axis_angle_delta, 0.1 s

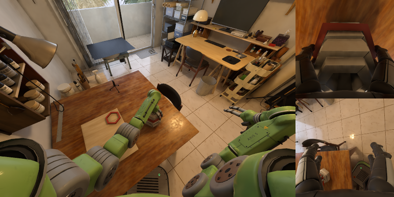R 399 -519 327, 44 -15 -88, -81 -48 -33, 126, tips 18 -74 147, 18 74 147, -18 74 147, -18 -74 147. L 555 -28 98, 2 -1 -100, 46 89 0, 126, tips 19 78 143, 18 -79 143, -18 -80 142, -18 79 143. Base. Camera 109 1 864, 63 2 -78, 4 -100 0

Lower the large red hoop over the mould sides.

right position: 0.0 0.0 0.0; index: 0.0 0.0 0.0; middle: 0.0 0.0 0.0
left position: -0.1 0.0 -0.1; rotation: -0.68 0.73 0.07 0.1; thumb: -0.4 -2.8 0.7; index: 0.4 4.5 0.8; middle: 0.4 4.4 0.8; ring: 0.4 -4.7 0.8
base: 0.0 0.0 0.0
